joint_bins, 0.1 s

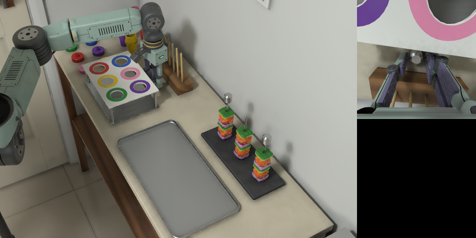R joints -76 93 86 82 87 94 155, 706 338 30, 0 0 -100, -33 94 0, 33. Torso joints 605. Base. Camera 421 -857 1049, 21 68 -70, 95 -30 -1

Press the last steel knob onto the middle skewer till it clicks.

128 127 129 128 128 127 128 70 128 128 128 128
